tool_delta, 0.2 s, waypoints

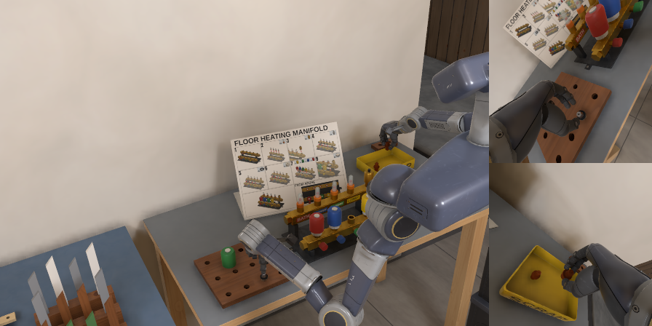R 515 1026 1823, 0 98 22, -42 -20 89, 17, tips 16 30 124, 24 63 126, 6 61 125, -10 43 56, -22 42 51. L -14 1070 1193, -1 100 0, -5 0 -100, 27, tips 15 -26 124, 24 -68 125, 6 -68 125, -10 -40 66, -22 -39 60. Base. Camera 1129, -3 51 86, 100 7 0

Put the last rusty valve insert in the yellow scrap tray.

R498500529499499504485t502511497i499492498m500497499r500499500l500500500 L500500500500500500500t500500500i500500500m500500500r500500499l500500500 B500500500
